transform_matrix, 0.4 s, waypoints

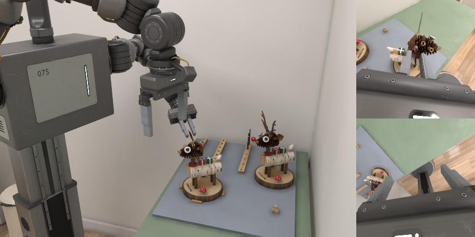R 528 4 1353, 0 0 -100, 0 -100 0, 110. L 273 431 1094, 73 -41 -54, -55 -83 -11, 20. Base. Camera 1010 -536 1662, -59 71 -38, 78 63 -2
right matrix: 1.000 0.000 -0.001 0.528 0.000 -1.000 -0.001 0.004 -0.001 0.001 -1.000 1.353; gripper: 0.110
left matrix: 0.404 -0.546 0.734 0.273 -0.380 -0.830 -0.408 0.431 0.832 -0.113 -0.543 1.094; gripper: 0.020
base: 0.000 0.000 0.000

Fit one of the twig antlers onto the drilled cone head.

right matrix: 1.000 0.000 -0.001 0.527 0.000 -1.000 0.000 0.003 -0.001 0.000 -1.000 1.353
left matrix: 0.565 -0.437 0.700 0.240 -0.243 -0.899 -0.365 0.489 0.788 0.037 -0.614 1.115
